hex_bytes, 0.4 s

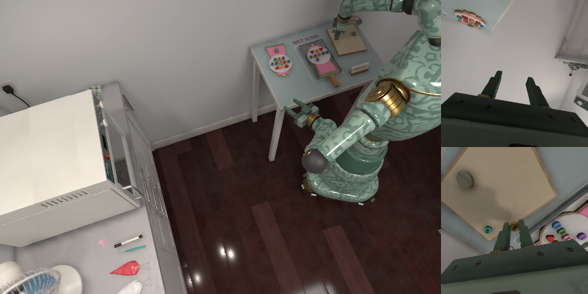R 564 1375 1316, -1 100 1, -23 0 -97, 18. L 240 1256 791, -63 19 76, -77 0 -64, 52. Base. Camera 1428, -7 91 42, 100 8 0

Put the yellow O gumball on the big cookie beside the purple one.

693BB77FA8067FE959DA1800800800800800800874800800800
